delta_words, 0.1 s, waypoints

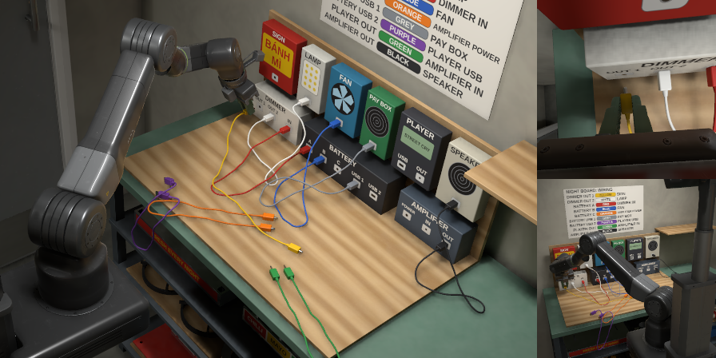R 37 1289 1913, 31 91 26, 64 0 -77, 15. Base. Camera 1357, 5 63 78, 100 -7 0

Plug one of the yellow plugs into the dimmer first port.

R right 9 away 8 tipaway 0 close 15 B500500500
